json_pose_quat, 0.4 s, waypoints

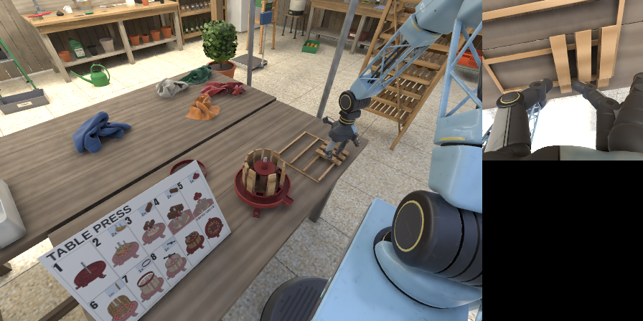R 377 -495 59, -1 -4 -100, -26 -97 5, 36, tips 0 -31 175, 30 124 157, 0 29 178, -30 124 157. Camera 219 372 744, 46 -55 -70, -76 -65 2
{"arm": {"position": [0.377, -0.495, 0.059], "rotation": [0.023, 0.991, -0.129, -0.004], "gripper": 0.036, "thumb": [0.000, -0.031, 0.175], "index": [0.030, 0.124, 0.157], "middle": [0.000, 0.029, 0.178], "ring": [-0.030, 0.124, 0.157]}}

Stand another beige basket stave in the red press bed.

{"arm": {"position": [0.378, -0.494, 0.043], "rotation": [0.024, 0.991, -0.128, -0.004], "middle": [0.000, 0.028, 0.178]}}
